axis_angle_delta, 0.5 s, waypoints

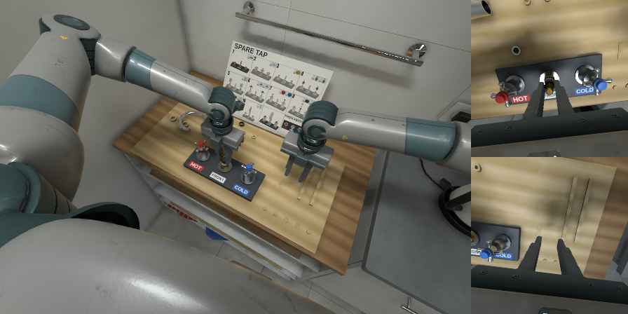R 512 -8 115, 0 0 -100, -10 -100 0, 37. L 488 241 90, 0 0 -100, -10 -100 0, 23. Base. Head 24 56. Camera 121 30 738, 50 23 -83, 41 -91 0

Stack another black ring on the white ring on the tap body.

right position: 0.0 0.0 0.0
left position: 0.0 0.0 -1.0; rotation: 0.50 -0.87 0.05 0.1; gripper: 3.7
base: 0.0 0.0 0.0
